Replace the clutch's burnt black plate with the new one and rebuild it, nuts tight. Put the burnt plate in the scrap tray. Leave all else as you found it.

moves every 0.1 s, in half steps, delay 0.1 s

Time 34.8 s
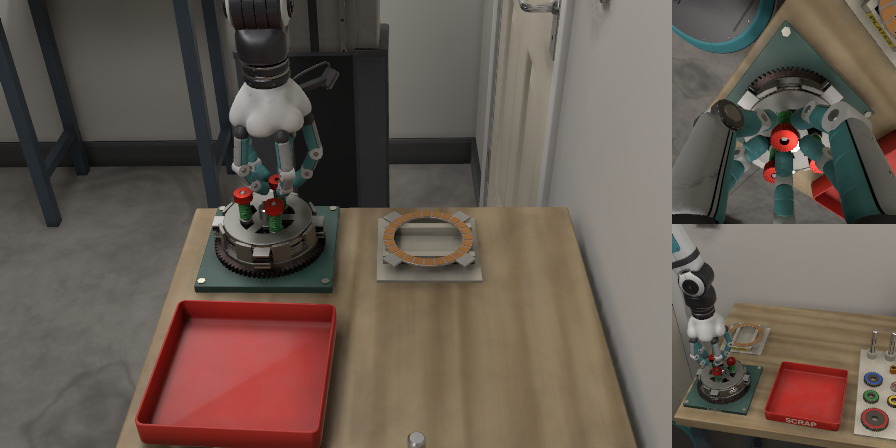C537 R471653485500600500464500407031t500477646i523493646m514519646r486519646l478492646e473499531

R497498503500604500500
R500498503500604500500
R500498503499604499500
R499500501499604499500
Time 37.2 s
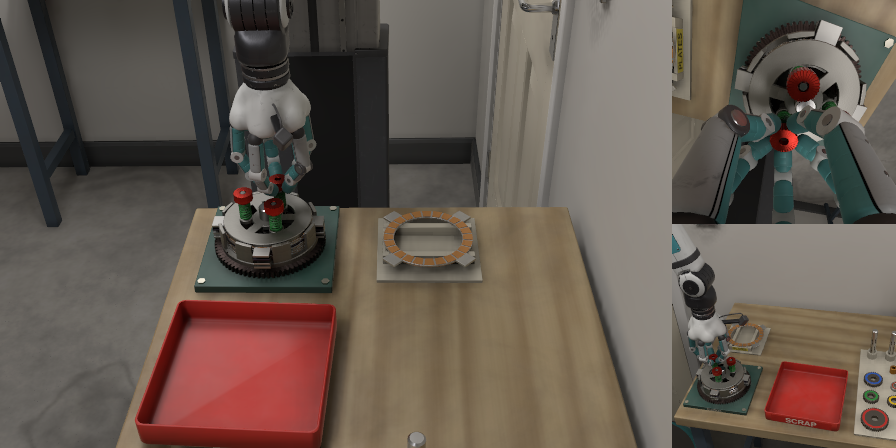C537 R470653485500600500412500548020t500482646i517494646m510515646r489514646l483494646e473499530

R500498503500396500500t500516491
R499496501499396499500m487480486
R499496501499396499500l519507488
R499498501500396500500
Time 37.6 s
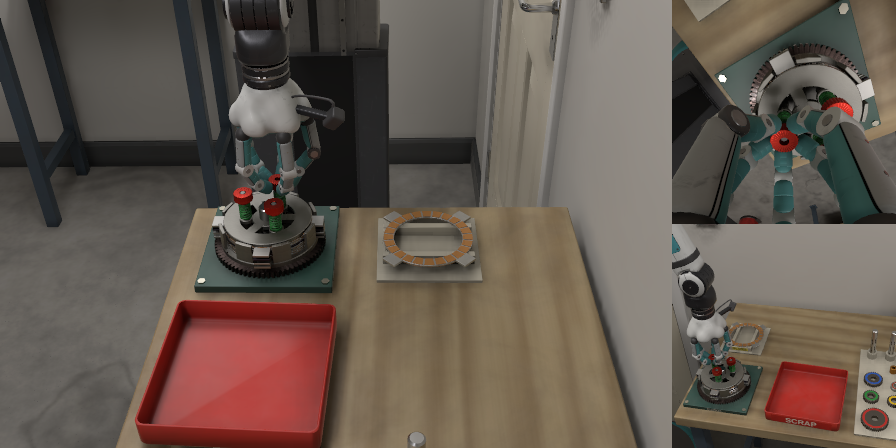C537 R470653485500600500404500471020t500482646i517494646m510515646r489514646l483494646e472499530

R500498503500396500500
R500498503500396500500
R500498503500396500500
R500498503500396500500
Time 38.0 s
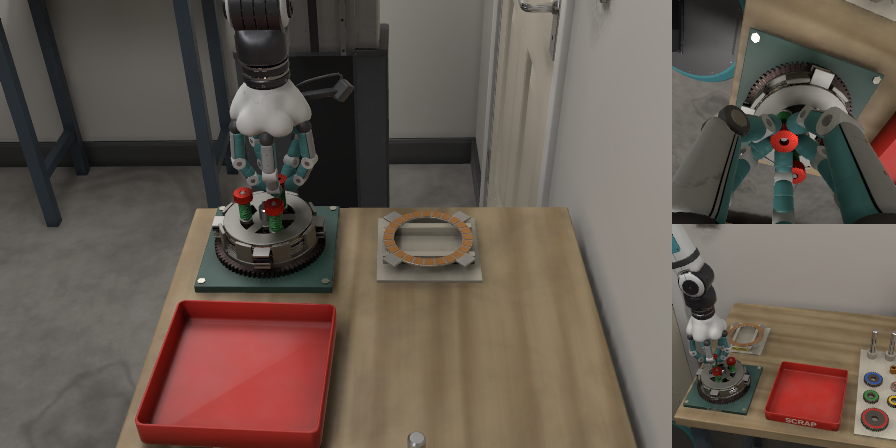C537 R470653485500600500445500417020t500482646i517494646m510515646r489514646l483494646e473499530

R500498503500396500500
R500498503500396500500
R498498504500396500500
R498498504500396500500l518507489
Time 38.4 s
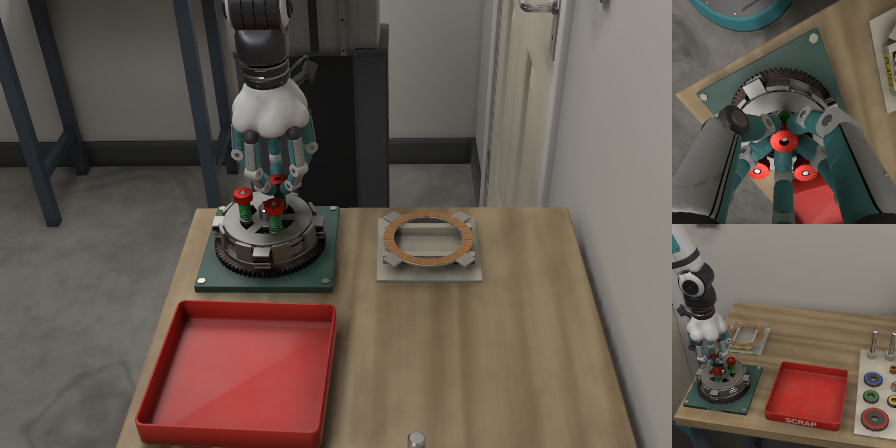C537 R470653485500600500521500402020t500482646i517494646m510515646r489514646l483494646e473499530

R500498503500396500500
R498498504500396500500m487479485
R498498504500396500500
R498498504500398500500
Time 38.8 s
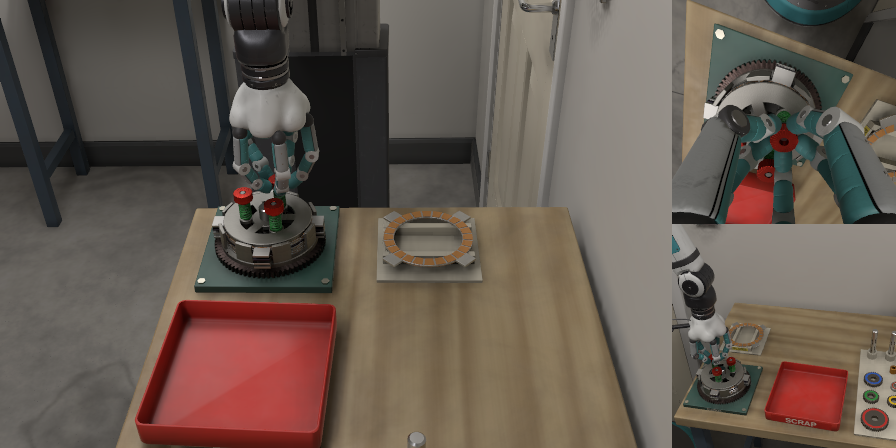C537 R471653485501600500589499455020t500482646i517494646m510515646r489514646l483494646e472499530

R498498504500398500500
R498498504499396501500
R498498504499396501500
R498498504500396500500
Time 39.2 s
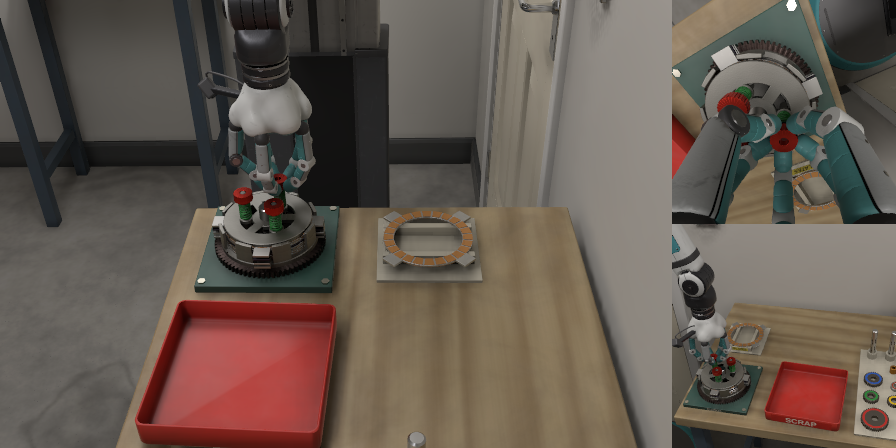C537 R471653485500600499595500531020t500482646i517494646m510515646r489514646l483494646e473499531

R497498503500396500500
R499498501500396500500
R499498501500420500500
R499496501500462500500
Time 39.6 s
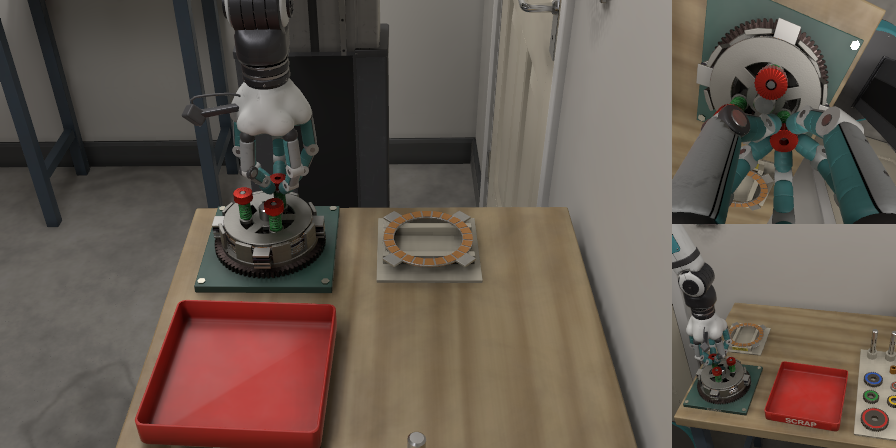C537 R471653485500600500550500586020t500482646i517494646m510515646r489514646l483495646e473499531

R497494503
R499490501
hold
Rm487479484l517507489
